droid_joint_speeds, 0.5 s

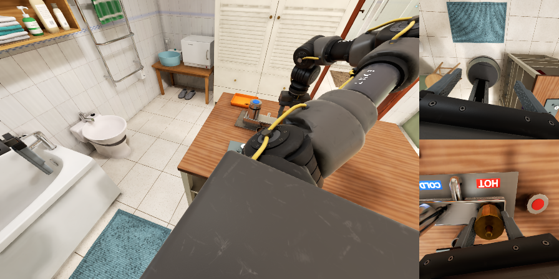R joints 54 123 -79 93 -69 17 136, 87 -757 88, 0 0 -100, -95 -32 0, 50. L joints 151 -6 -135 100 -26 52 -158, 457 10 285, 0 0 -100, 0 -100 0, 110. Torso joints 706. Base. Head -59 46. Camera 92 -70 543, 36 -60 -72, -86 -52 0

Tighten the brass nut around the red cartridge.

[-0.02, 0.00, -0.01, 0.00, 0.03, 0.01, -0.17, 0.45, 0.00, 0.00, 0.00, 0.00, 0.00, 0.00, 0.00, 0.00, 0.000, 0.000, 0.000, 0.000, 0.00, 0.00]
